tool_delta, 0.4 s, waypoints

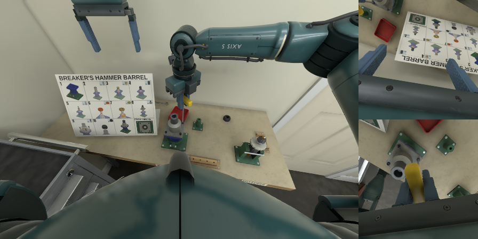R 14 318 344, 0 100 1, 77 -1 64, 17. L -182 137 393, 0 100 0, -100 0 0, 110. Base. Head 0 50. Camera 544, 0 77 64, 100 0 0

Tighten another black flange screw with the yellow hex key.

R498502502499499605483 L500500500 E500499
